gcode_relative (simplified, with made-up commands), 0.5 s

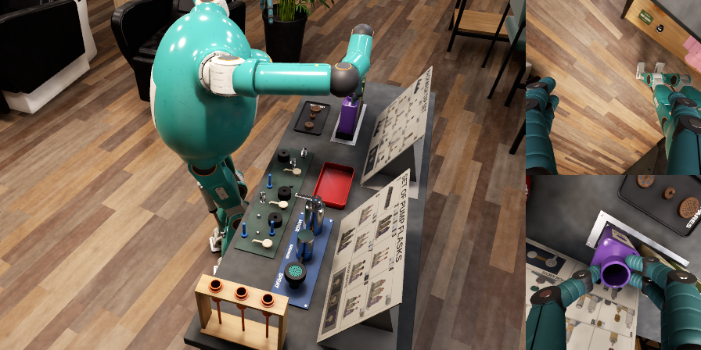R 480 -85 980, 0 2 -100, -5 100 2, 26, tips 0 -22 145, 12 21 146, -12 22 146. L 267 429 1086, -1 -1 -100, 0 -100 1, 126, tips 0 75 145, 12 -74 147, -12 -74 147. Base. Camera -79 -1364 1866, 13 72 -69, 98 -18 0

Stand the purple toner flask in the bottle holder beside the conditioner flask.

T1 G91 G1 X0.0 Y0.1 Z1.4 A0.0 B0.0 C0.0 S36.5
T1 M100 (thumb) 0.0 -20.3 5.2
T1 M100 (index) 0.0 14.6 2.7
T1 M100 (middle) 0.0 17.0 3.5
